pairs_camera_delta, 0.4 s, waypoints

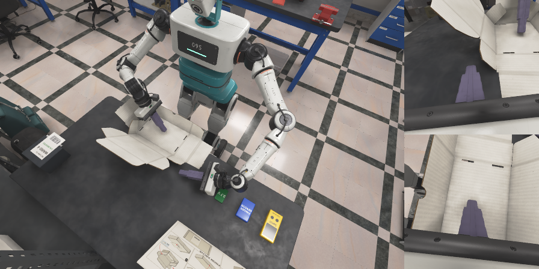R -197 -28 975, 36 68 64, -50 72 -48, 0. L -87 172 854, -89 -6 46, 32 -80 51, 0. Base. Camera 847, 6 -52 -85

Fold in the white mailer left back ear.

R: position x=-2 y=+6 z=+10 rotation rx=+0.7 ry=-0.2 rz=+0.3 grip=+1 | L: position x=-15 y=-38 z=+8 rotation rx=-0.1 ry=+4.1 rz=+7.0 | base forward=+0 left=+0 turn_left=+0.0
